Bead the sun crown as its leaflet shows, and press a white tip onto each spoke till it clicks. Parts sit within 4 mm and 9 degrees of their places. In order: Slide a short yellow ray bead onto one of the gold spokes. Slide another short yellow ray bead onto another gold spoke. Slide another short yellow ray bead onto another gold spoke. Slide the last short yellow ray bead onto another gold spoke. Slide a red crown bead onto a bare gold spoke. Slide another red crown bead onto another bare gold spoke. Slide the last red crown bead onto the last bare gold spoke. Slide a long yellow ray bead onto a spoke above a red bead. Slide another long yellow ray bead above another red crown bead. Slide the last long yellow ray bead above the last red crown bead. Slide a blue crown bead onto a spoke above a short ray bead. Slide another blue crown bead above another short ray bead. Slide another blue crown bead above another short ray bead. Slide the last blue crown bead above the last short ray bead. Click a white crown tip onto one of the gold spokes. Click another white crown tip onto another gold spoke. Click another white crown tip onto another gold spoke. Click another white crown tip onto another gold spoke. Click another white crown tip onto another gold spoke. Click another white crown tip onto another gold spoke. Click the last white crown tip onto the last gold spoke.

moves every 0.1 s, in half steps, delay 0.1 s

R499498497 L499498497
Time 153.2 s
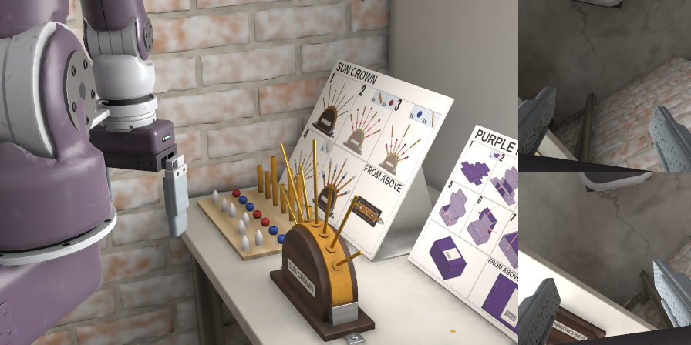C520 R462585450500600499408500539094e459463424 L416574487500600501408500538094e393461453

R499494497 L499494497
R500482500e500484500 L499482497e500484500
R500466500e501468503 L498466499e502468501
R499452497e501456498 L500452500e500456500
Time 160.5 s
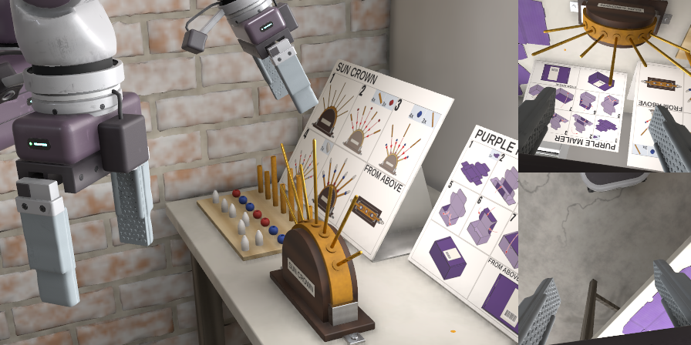C520 R467561377499600500539500592094e441439380 L510556495545588512466505594094e466438482

L426490610518456478500
L429490587518462483500
L439490565515470488500
L452492543513478493500
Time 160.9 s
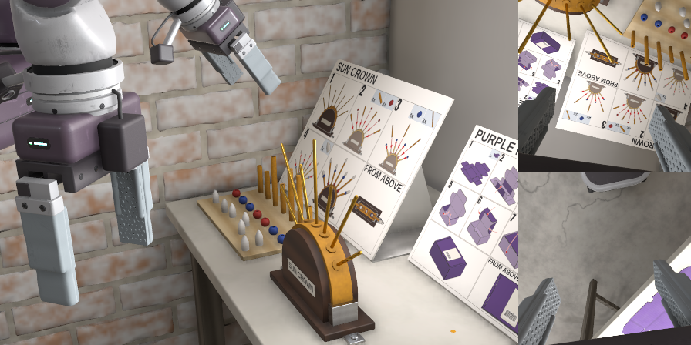C520 R467561377499600500539500592094e441439380 L496554515551579534442502582094e459440490

L469494524509486496500
L485496510505492498500
hold
hold
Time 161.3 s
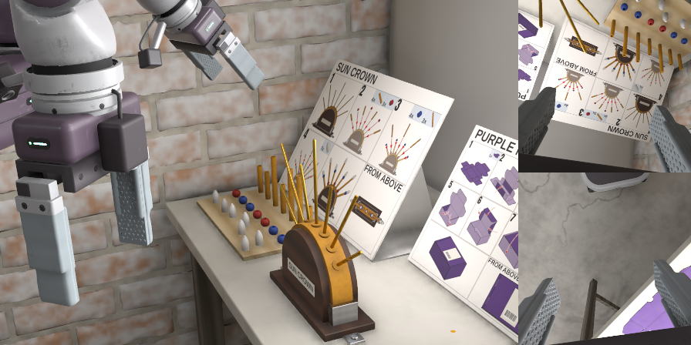C520 R467561377499600500539500592094e441439380 L492553518550577540437500578094e458441491

hold
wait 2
L496498500
hold
hold
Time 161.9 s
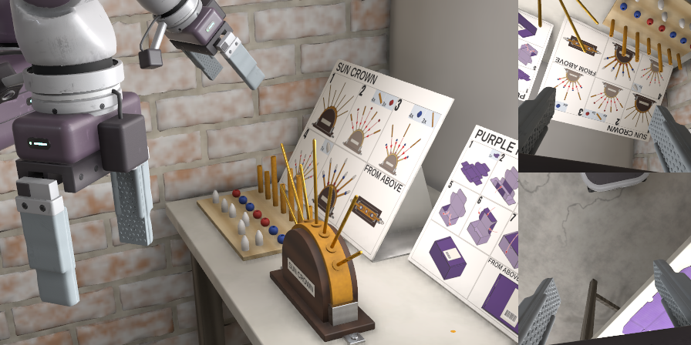C520 R467561377499600500539500592094e441439380 L492553519550577541437500578094e458441491

hold
L499506506500500500480
L501520516500500500460
L504540531500500500460
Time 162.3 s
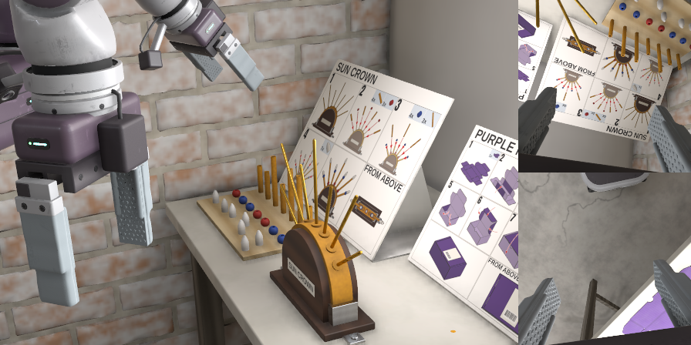C520 R467561377499600500539500592094e441439380 L492555520550577541437500578061e460443494

L507558547500498500463
L509572557
L508578561
L507578563501498498500
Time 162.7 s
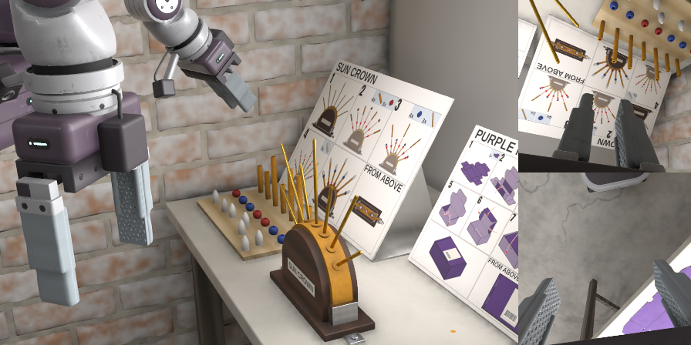C520 R467561377499600500539500592094e441439380 L495570532549577541436500577024e466458509

L506578562
L506578562500498500500
L507578563500498500497
L507578563
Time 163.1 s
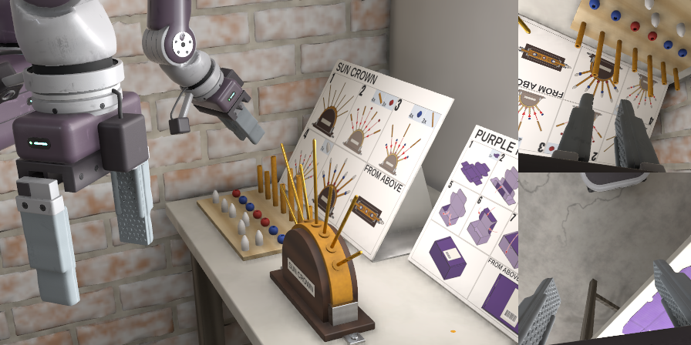C520 R467561377499600500539500592094e441439380 L497588547549577541436500576021e468476522

L508578561500498500500
L510578562
L508578561502496501500
L514572555
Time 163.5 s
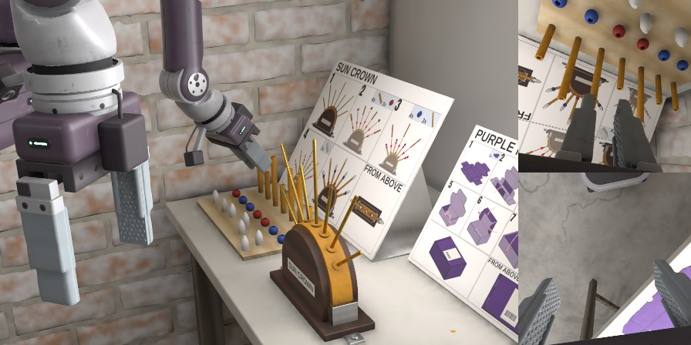C520 R467561377499600500539500592094e441439380 L500606561549577542435500576021e468494530

L519562546
L515544531
L511526517
L505510507
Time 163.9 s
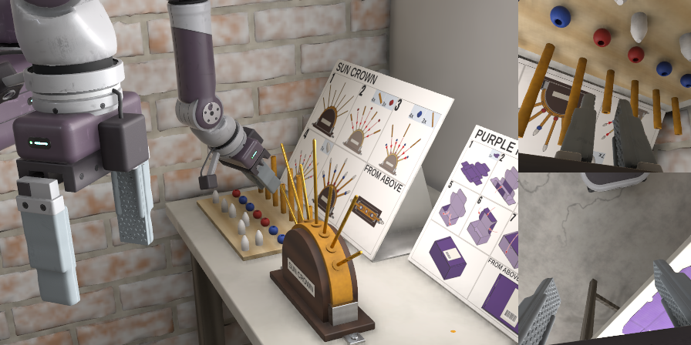C520 R467561377499600500539500592094e441439380 L504617568548577542434500575021e469505532

hold
hold
L507508513
L515518524
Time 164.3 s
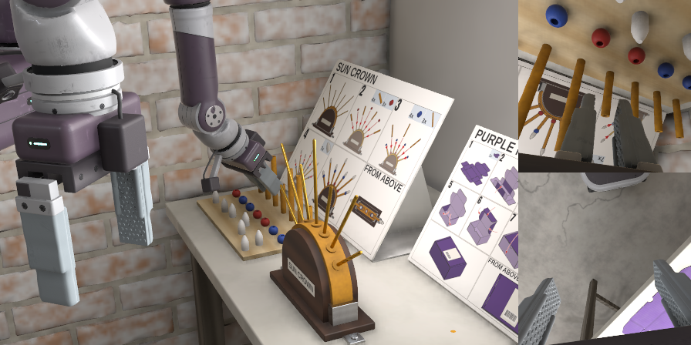C520 R467561377499600500539500592094e441439380 L505618570548576543434500575021e469507532

L517524523
L516524517
L512518511
L508512506
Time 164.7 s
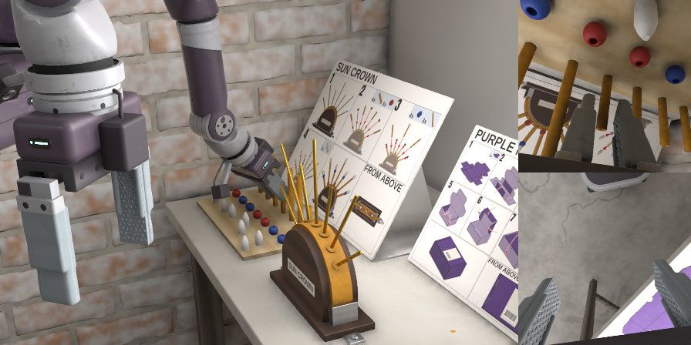C520 R467561377499600500539500592094e441439380 L509623574548577542434500575021e470513532

L504506505
hold
L500498500
L500498500501500498486
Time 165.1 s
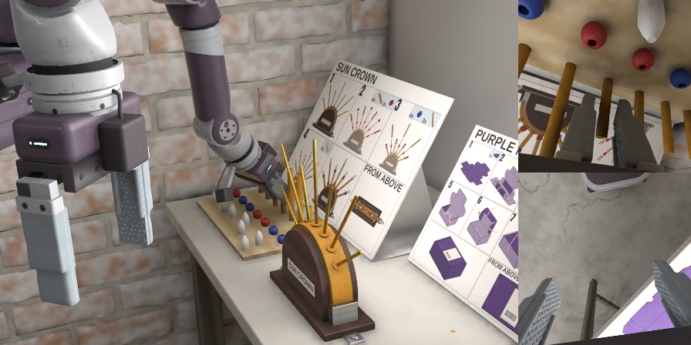C520 R467561377499600500539500592094e441439380 L509625575548577543434500575021e470515532

hold
hold
hold
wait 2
L496486498
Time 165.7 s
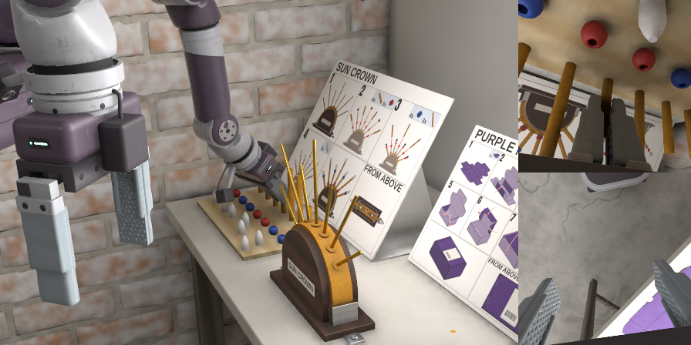C520 R467561377499600500539500592094e441439380 L510625575549576543434500575010e470515532

L496472498
L498458499
L498448499
L496438495
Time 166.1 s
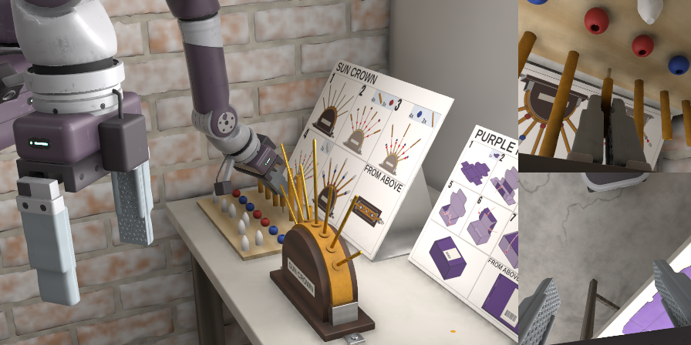C520 R467561377499600500539500592094e441439380 L509618575549576543434500575010e470507533

L489434487497500501500
L479434471491504495500
L474440455485506490500
L481456451478510486500
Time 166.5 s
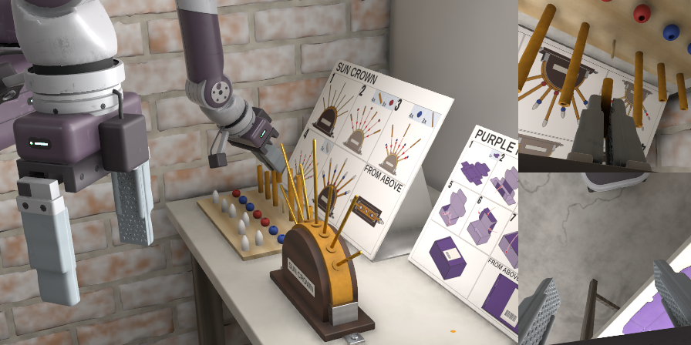C520 R467561377499600500539500592094e441439380 L506605570551577539435504576010e467492533

L490474454473512483500
L497482455469514481500
L498484453469514481500
L497482455469514481500
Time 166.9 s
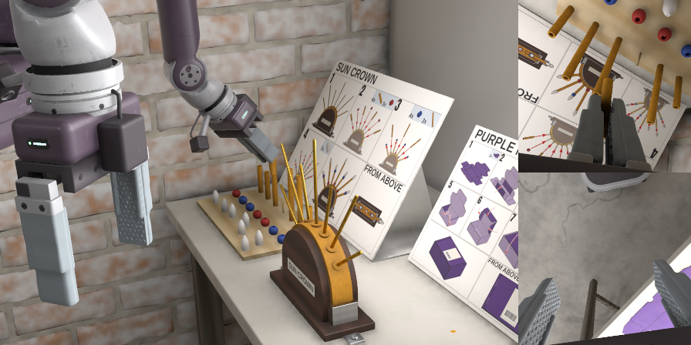C520 R467561377499600500539500592094e441439380 L504599560562576519443526578010e461488537

L497480455469514481500
L496480452469514481500
L496480452469514481500
L497480455469514481500
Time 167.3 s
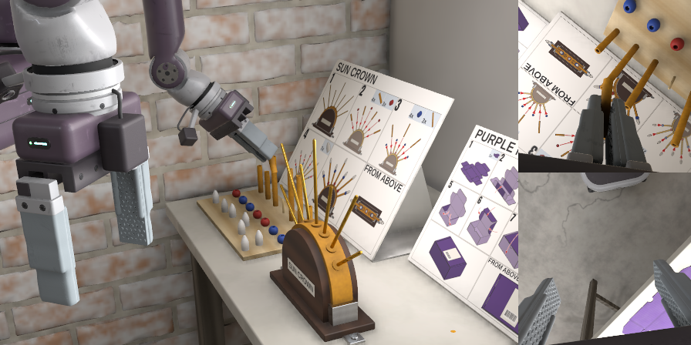C520 R467561377499600500539500592094e441439379 L503595551572569497455550574010e456488541

L495480454469514481500
L494478456469514481500
L495478454469514481500
L498486449473512483500
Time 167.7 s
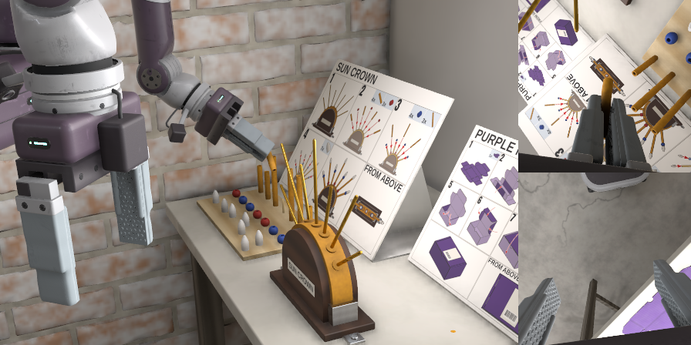C520 R467561377499600500539500592094e441439380 L503591542579557475470570565010e452492544

L501496446476510485500
L503506456485506490500
L505510469494504494500
L502506483
